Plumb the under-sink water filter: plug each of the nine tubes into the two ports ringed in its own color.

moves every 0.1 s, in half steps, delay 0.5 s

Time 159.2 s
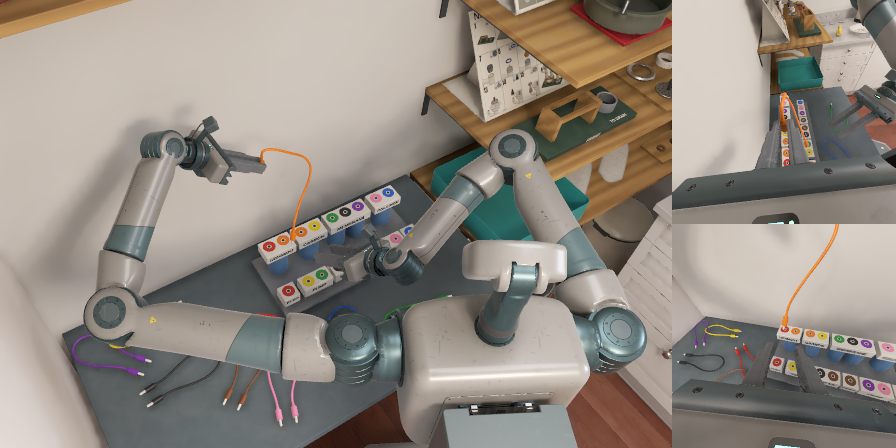C551 R496820485437558552572517567039e599745497 L459769510565562544556500417012e403758402

R449504552e482506496
R444508553500500502500e478512495
R447516549e474524495
R452522544500500502497e474526495
R461524535e476526495
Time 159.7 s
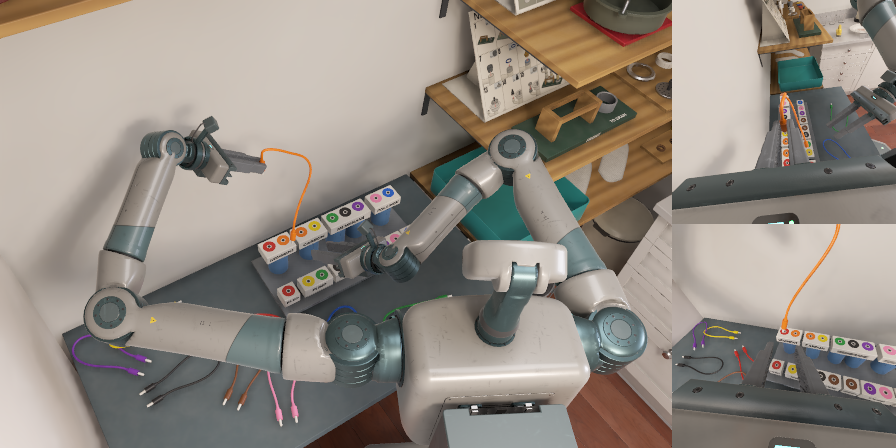C551 R492820489437557552572517567039e598746497 L459769510565562544556500417012e403758402

R470520528500500502496e480524495
R480512517
R487508510
hold
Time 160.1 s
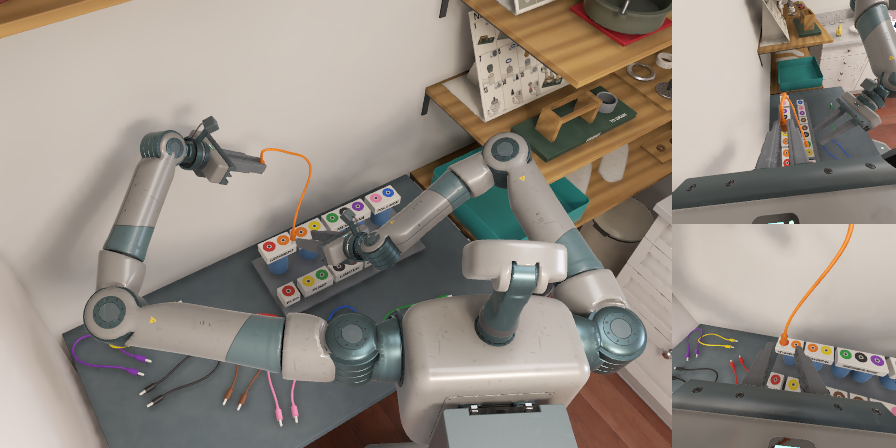C551 R482822499437557552572518567039e594749496 L458769510565562544556500417012e403758401

hold
hold
R502496498502500500467
hold
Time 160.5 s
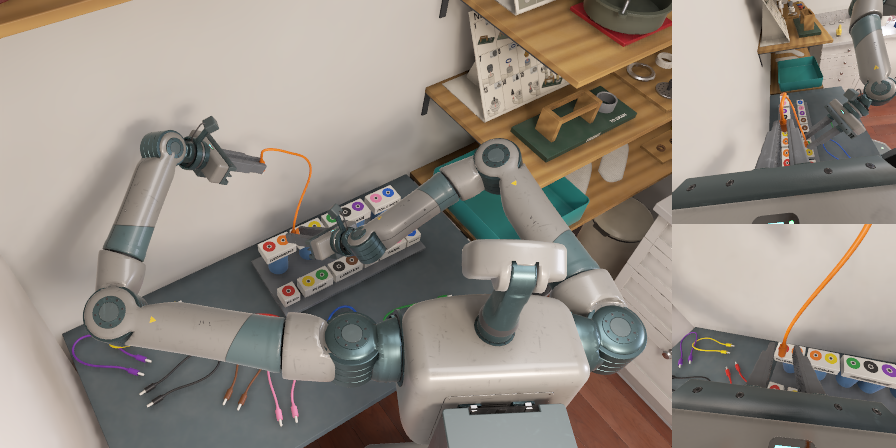C551 R476826504436557552572519567032e591752496 L458769510565562544556500417012e403758401

R502498498
hold
hold
hold
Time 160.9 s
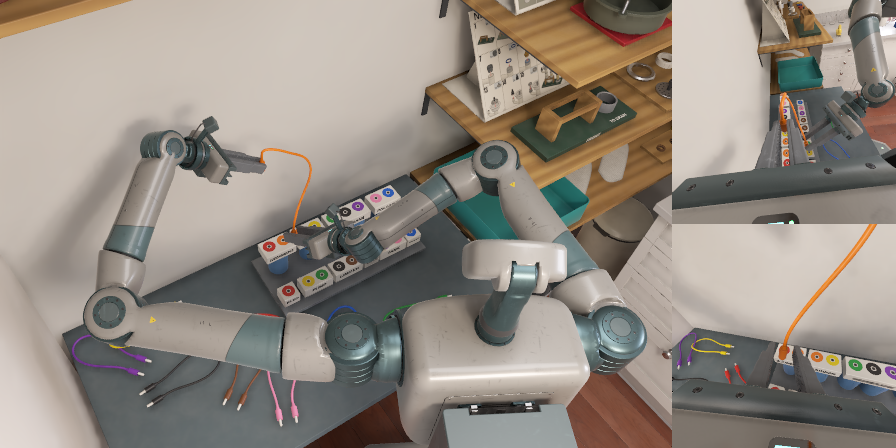C551 R475826505436556552572519567023e591752496 L459769510565562544556500417012e403758401

hold
hold
R504496499
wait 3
R503500504500496500500 L508510503500498500500
R504504515502490500500 L511526508500496500500
R506508529504482499500 L518552519500490498500
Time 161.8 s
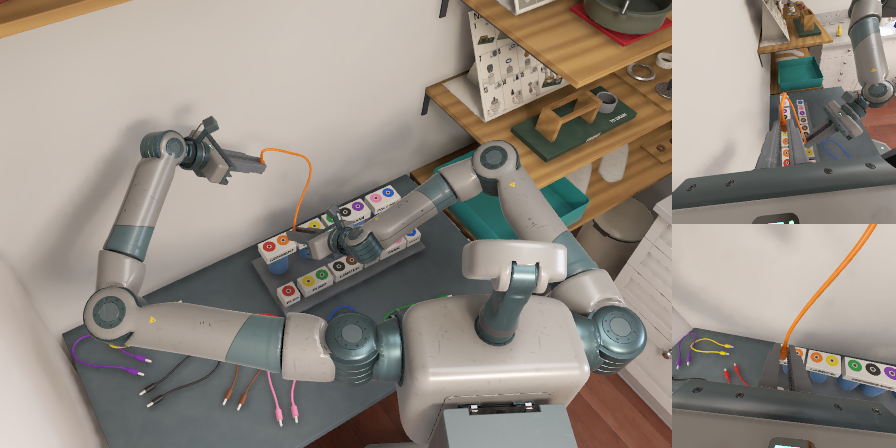C551 R475826505436556553572518567013e591752496 L458769510565562544556500417012e403758401

R507512537506472499500e539502513 L523576525500486498500
R509514542508464499500e545500514 L528600530500480498500
R508516543510456499500 L528616530502474498500
R509518542510454499500 L525622527502468500500
R509518540512452500500 L521624525502466500500
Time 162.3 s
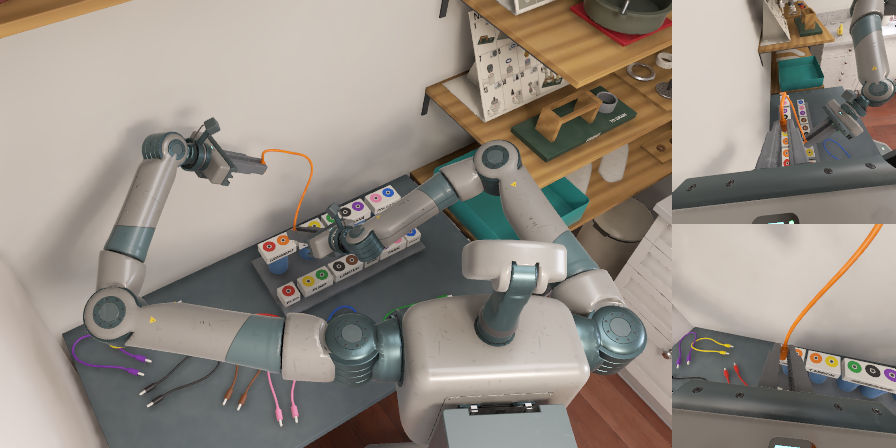C551 R476827507434556551569518570013e594753497 L459772511564562545558500418011e403758401

R507520535512452502500 L517626520502466498500
R507522535512454502500 L516628518502468498500
R506524533510456503500 L514624514502472498500
R508524531510456503500 L513620510502474500500
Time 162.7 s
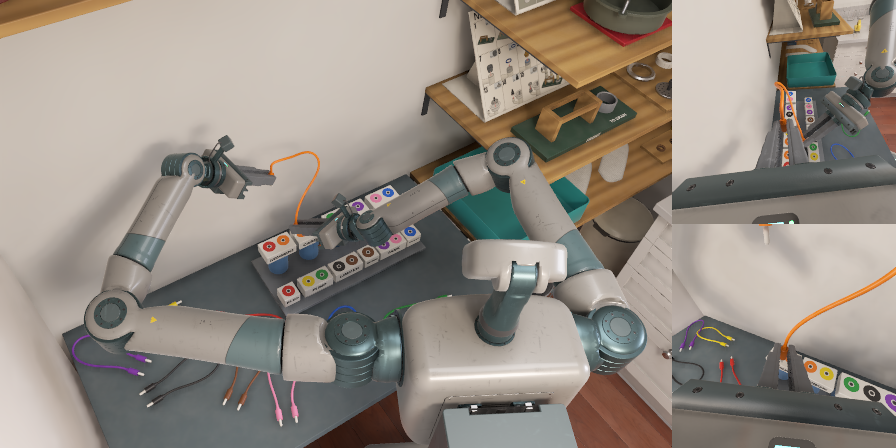C551 R476830515425554537551513585013e603753499 L464791517558561554568499427011e403761399

R508530529510458503500 L509618505502478500500
R508536529510462503500 L508614503502484500500
R507542523506472503500 L506602501
R506546519504482503500 L504586501500496500500
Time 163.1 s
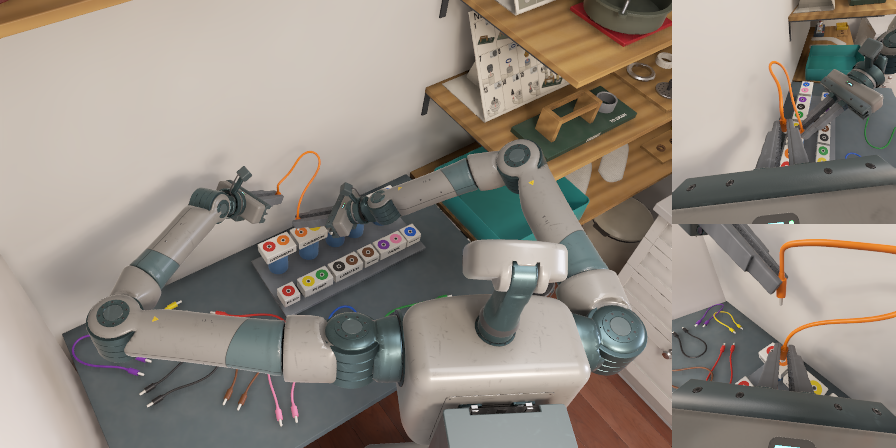C551 R477834522416552517524506597013e608758501 L467815522546560565582500443011e403766400

R505538511 L504562501
R503528504 L502540498
R504514501 L503520496
L503506496
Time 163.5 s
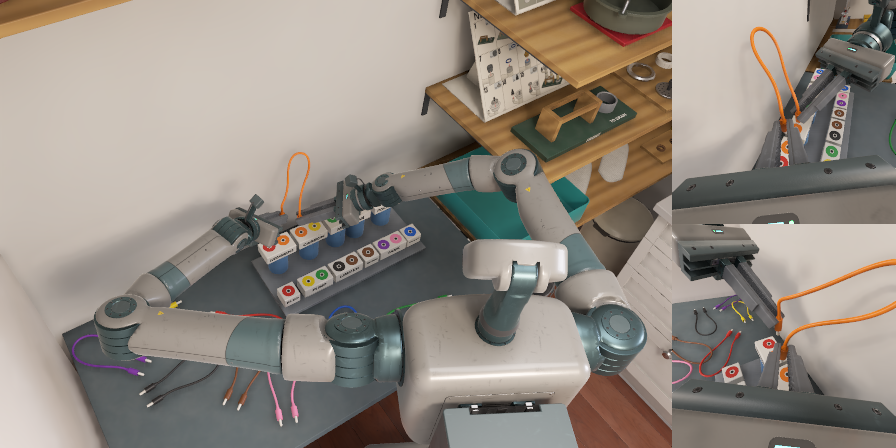C551 R478841528413550498498501600013e606768500 L468837523538559571588500453011e404772404

hold
hold
hold
R500500498 L501502496
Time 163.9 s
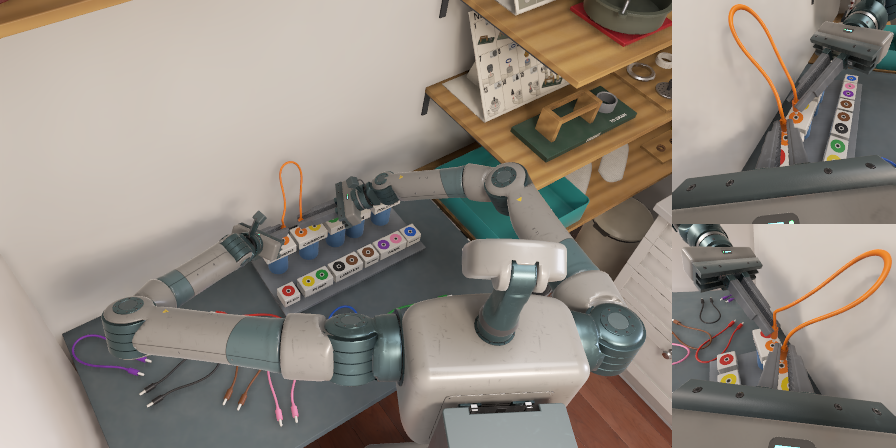C551 R479848531413549494493500600013e604774499 L468848524538559571589499454011e405776406

R498504498 L499506496
R500508498 L499510496
R500510498 L501510496
R502510498 L504510497
R502510498 L504510497
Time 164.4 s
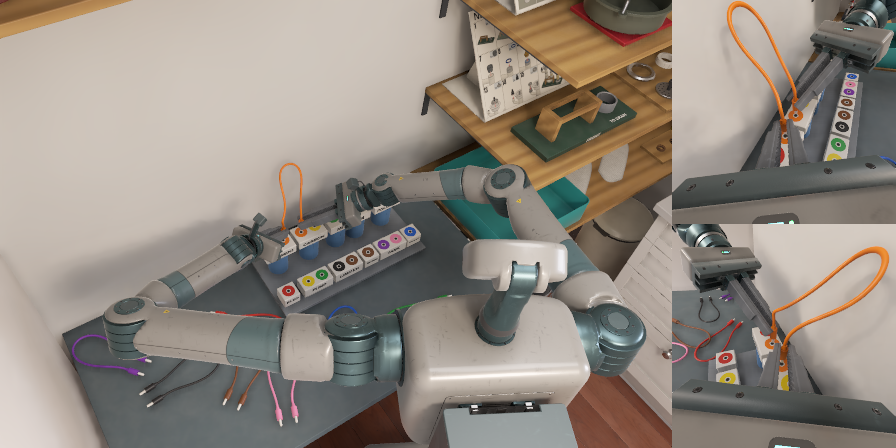C551 R479848531413549494493500600013e604775499 L468849523538559571589499454011e405776406

R502510498 L504510499
R503508496 L504508499
hold
L504506499
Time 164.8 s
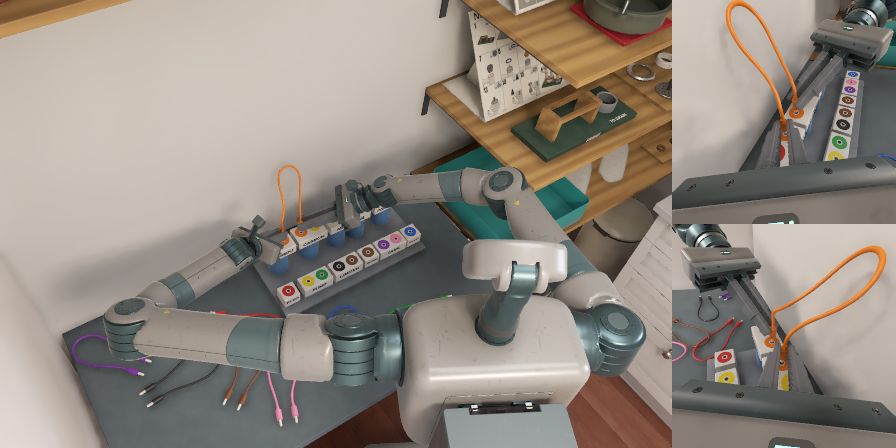C551 R478851531413549494493500600013e603777498 L467851523538559571589499454011e405777406

hold
hold
R500512498 L504512499
R500520498 L504520499
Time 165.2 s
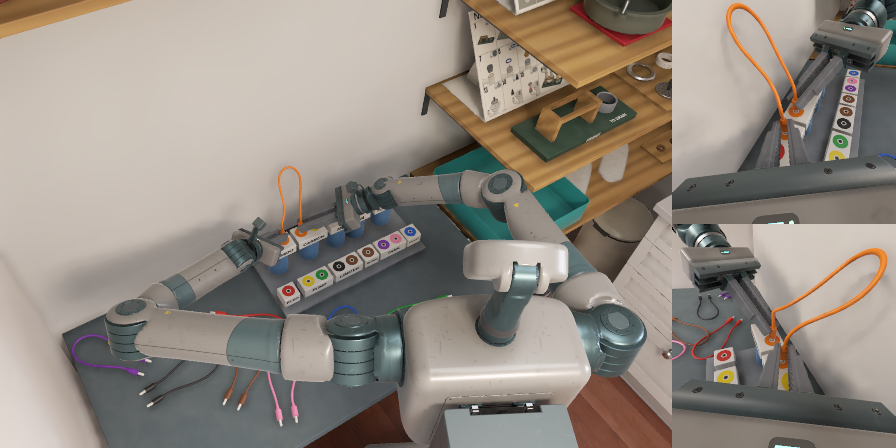C551 R478852531413549494493500600013e603778498 L467852523537559572589500454012e405778406

R500524498 L504526499
R500528498 L504526499
R500528498 L504530499
R500534498 L504534499
R500536498 L504536499
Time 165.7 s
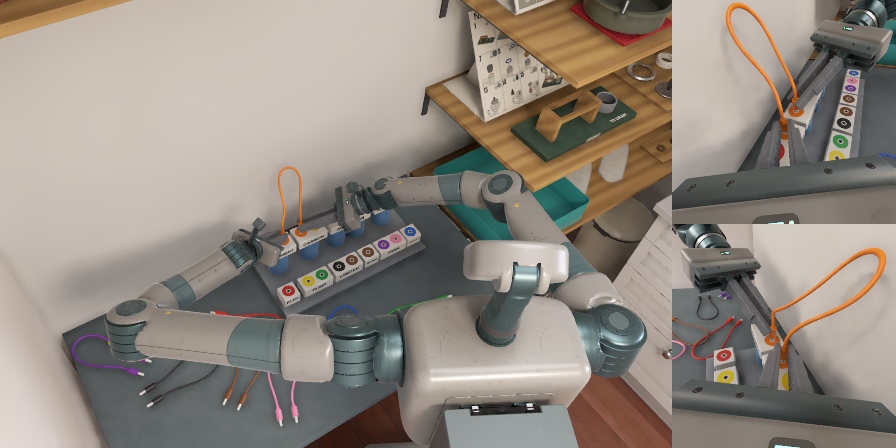C551 R479852531413549494493500600013e603779498 L467853523538558572589500454012e405779406

R500540498 L503538496
R500542498 L503534496
R500542498 L503536496
hold
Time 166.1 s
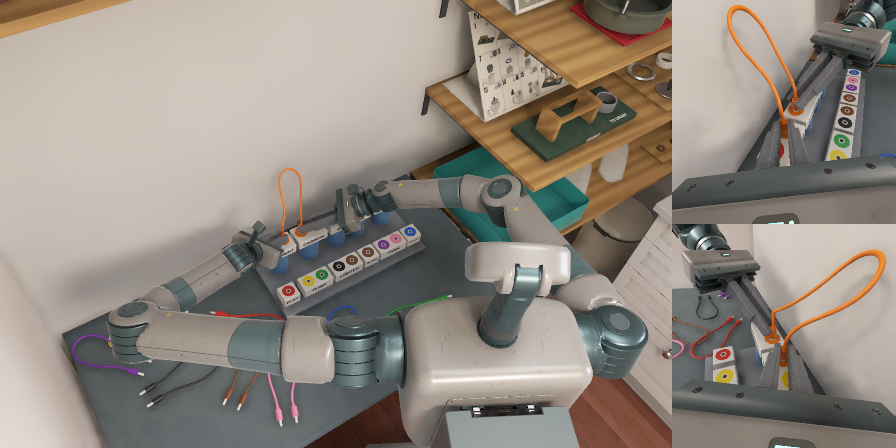C551 R479853531412547494493499600013e602782497 L468854523538557573589500454012e406780407

hold
hold
R500526498 L504528497
R500516498 L504518497e500488514
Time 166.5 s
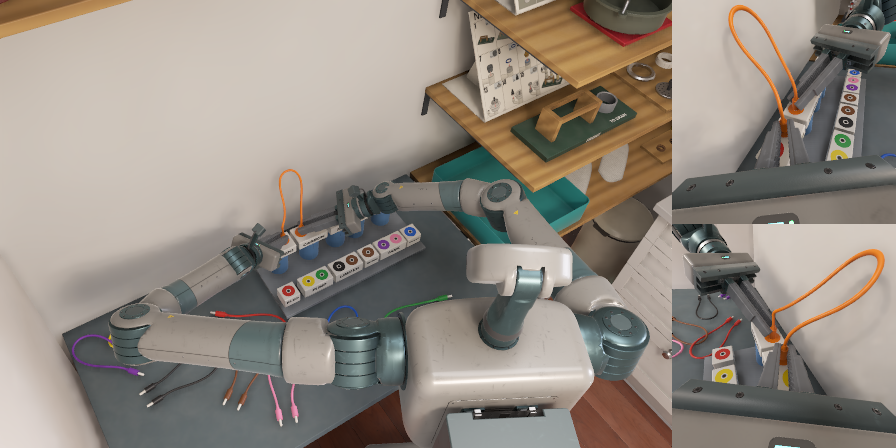C551 R479855531411546494493500600013e602784497 L468855523538556574589500454012e406781407

R502506498 L504508497e500488512
R502498498 L504500497e499486508
R502492498 L504494499
R504490499 L504492499
R504488499
L504490499
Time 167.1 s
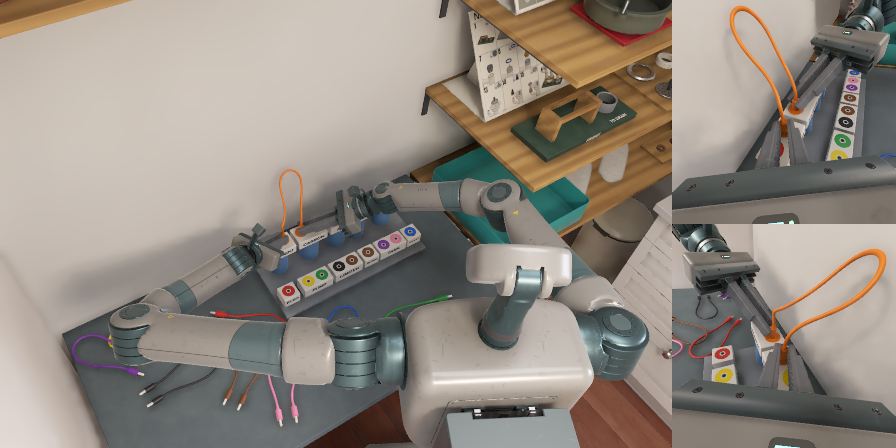C551 R479855531412547494493500600013e602782497 L468855523538556573589500454012e405780407

hold
hold
R504492499502500502510 L504494499502500500510
R504494499 L504498499
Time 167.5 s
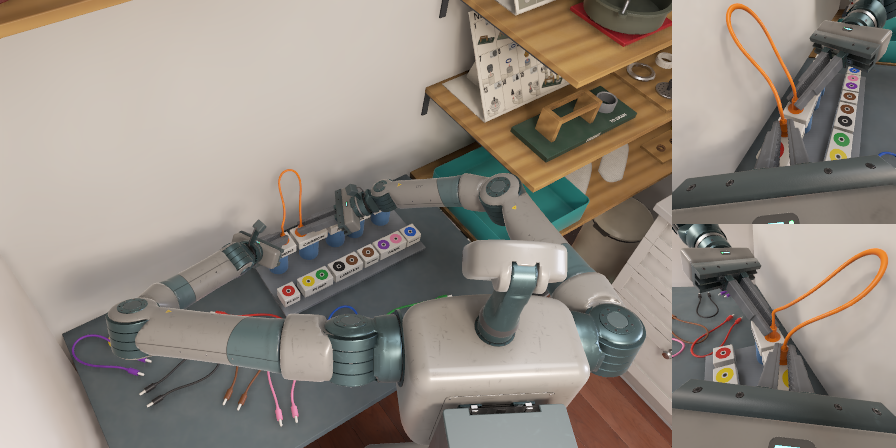C551 R478855531413549494493500600013e603780498 L468855523538559571589499454013e405778407

R506500497
L501504494
R512498500 L496494487
R526486499 L492482473
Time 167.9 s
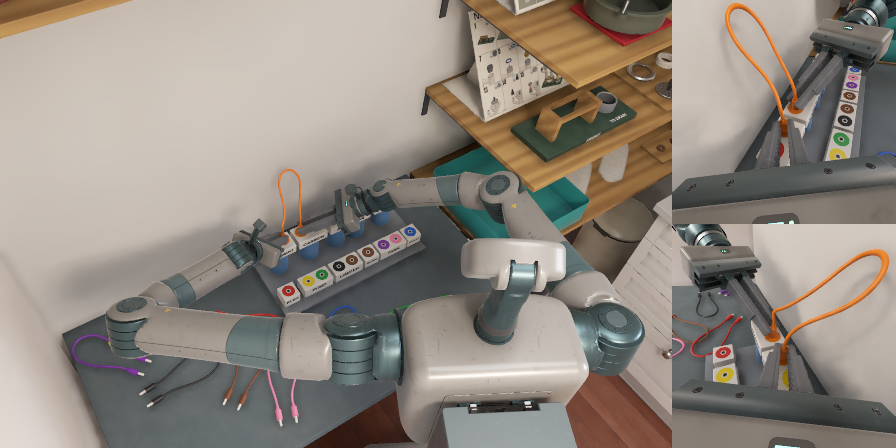C551 R478855531414550494493500600013e603779498 L467855523537560571589499454012e405778407

R556466501 L497464449494504503500
R579450498 L503450430487510508500
R590440494500500498500 L512452427478520515500
R587436485501498496500 L517460434471528518500
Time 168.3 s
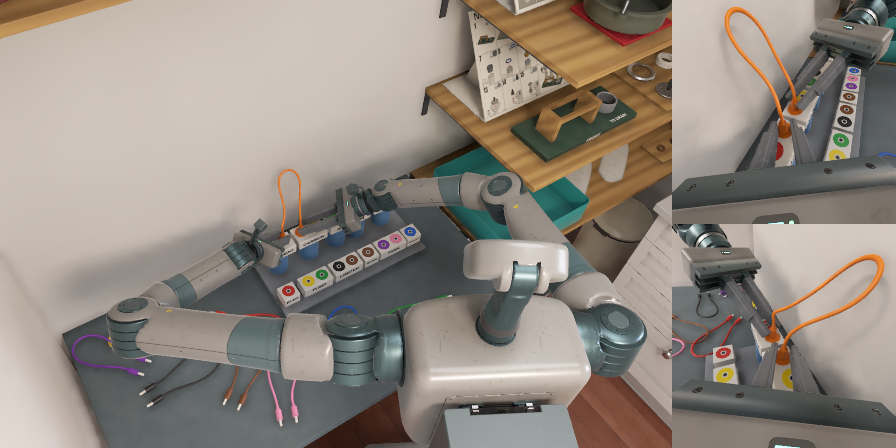C551 R479854531413549494493500600023e603780498 L468854523537559571589500454023e405778407

R585438469499498494517 L516476440467536524508
R588444443499500492500 L502496438462542529500
R593448422499500492500 L492508426459544535500
R599452406499500490500 L484512405461544537500
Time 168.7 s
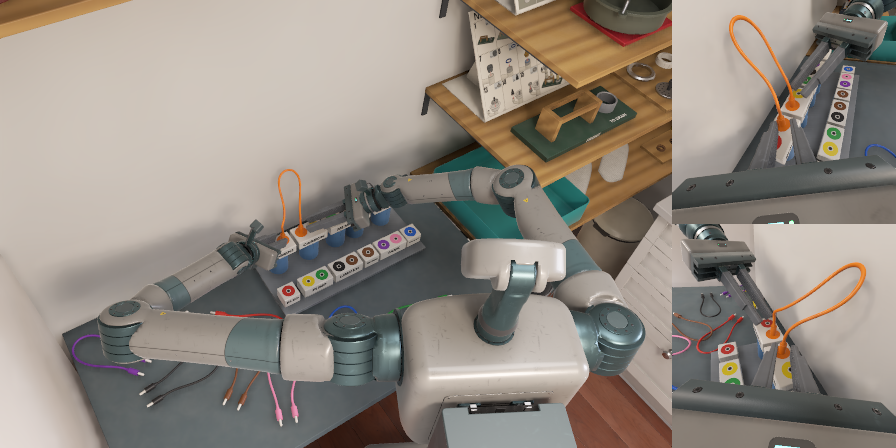C551 R489848532413549494493499600023e617771502 L466848514538564567587500451023e403770400

R600454402499498490500 L481510386464542540500
R600454400500498488500 L476510380468542542500
R596452400500500488500 L467506385470542546500
R592444403500500488500 L458506393471542549500
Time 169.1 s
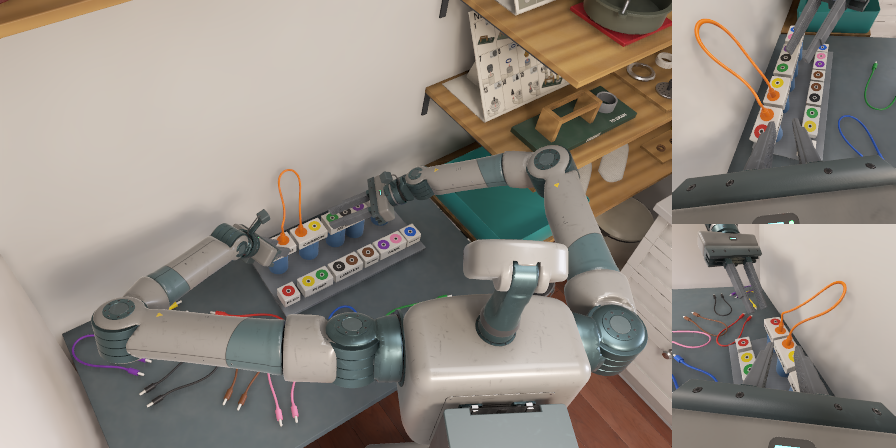C551 R505837525415553495494499600040e633755503 L467845503538582543574501433031e403767402

R579430410499498490500 L450506407475544551500
R559410423499498490500 L444508420479544554500
R534400442499498490500 L438512437482544558500e505506539
R506402467 L434520453486544559500
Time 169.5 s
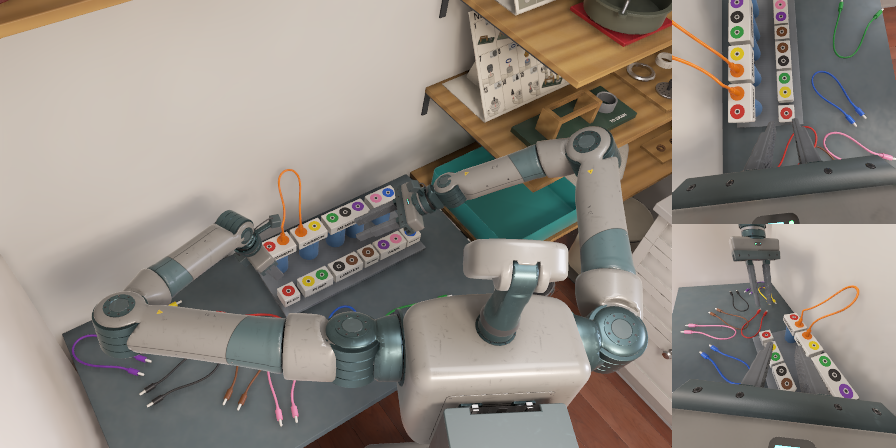C551 R522829508419558495494499600040e648739499 L463847484524596516554501416031e403766402

R488420486501500494500 L433528475490546559500
R482442498 L438540498494546560500
R486464502 L449552521498544558500
L464562544503542555500
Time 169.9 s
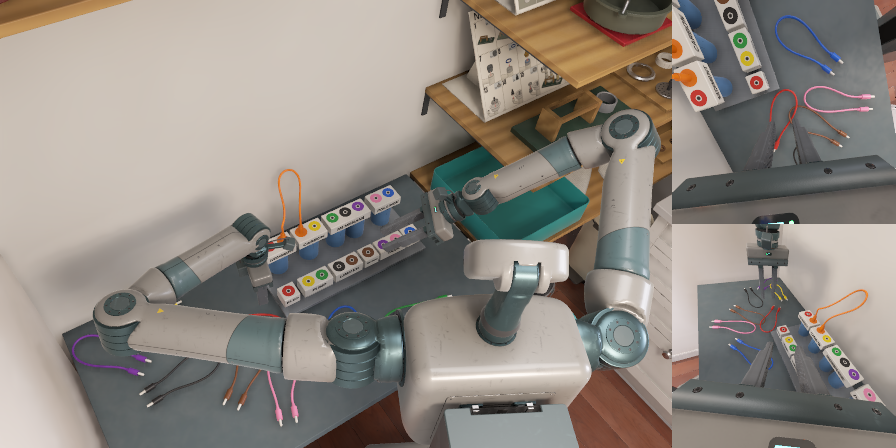C551 R535815493422563496494500600040e655717490 L454848467495600499529501404031e404767405

L476566555506538549500
L488564557507530539500
R502498498 L498556548506522529500
L501540534506516519500
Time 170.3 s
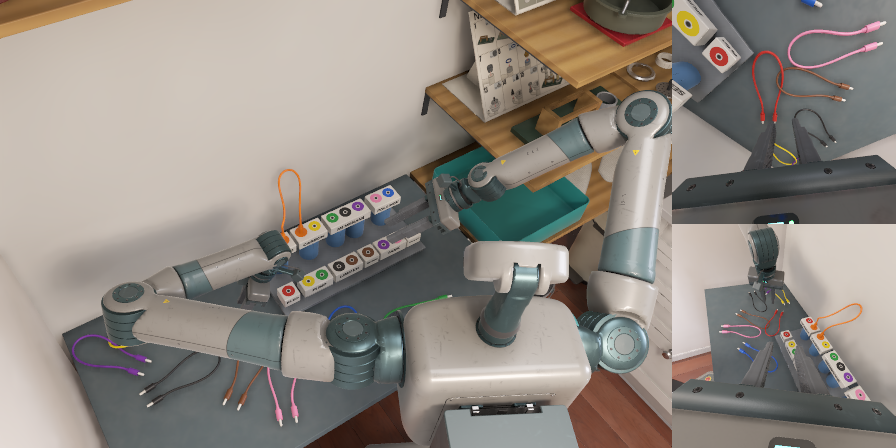C551 R534802490425566496494499600040e650703484 L442855464459591501500501400031e406772415

L503524521505510511500
L503510508
hold
hold
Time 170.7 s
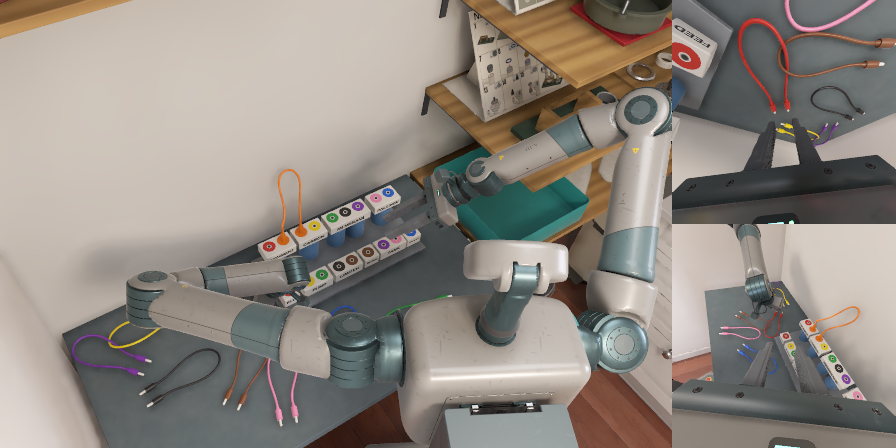C551 R533801491425566496494500600040e650703484 L437866473436576514478500402031e412783428

hold
hold
hold
L500498500
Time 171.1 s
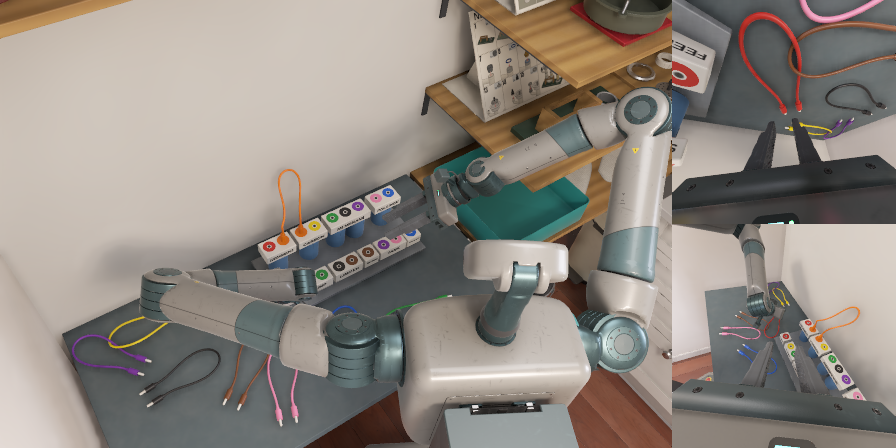C551 R533801491425566496494499600040e650703484 L437871477432571519473500404031e414786431

hold
L500498500
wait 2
L494504501
L483512504500502500500
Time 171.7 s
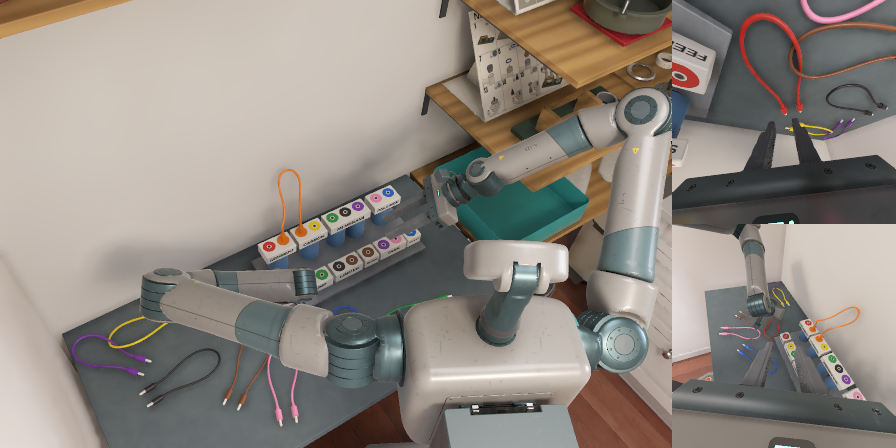C551 R533801491425565496494499600040e650703484 L437871477432571520473501404031e414786431

L471524506500504500500
L460534509
L456544510500504500500
L460548511500504500500
L471546508
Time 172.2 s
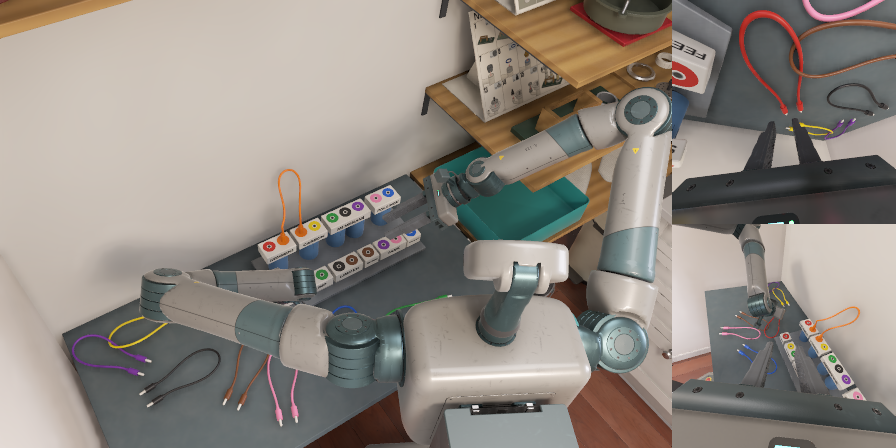C551 R533801491425565496494499600040e650703484 L436872478433571520472500404031e414786430

L481542506
L490530503
L496520499
L500510498
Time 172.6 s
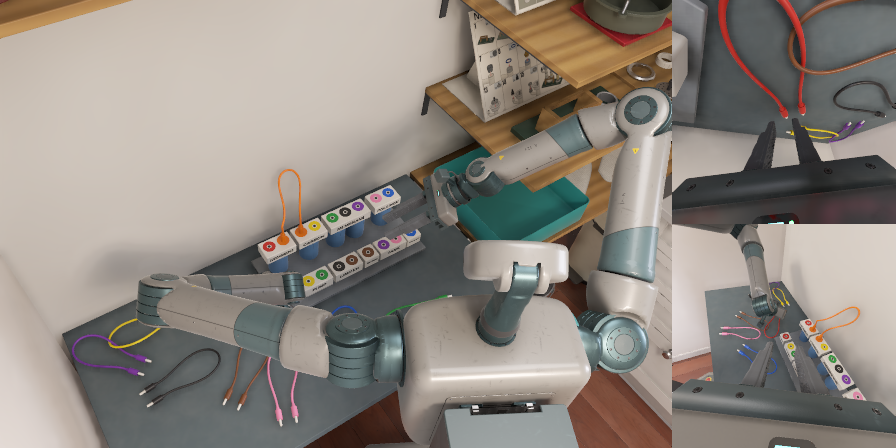C551 R533801491425566496494499600040e650703484 L428880480433571521470500405031e413787427

hold
hold
hold
L502496498500500500469
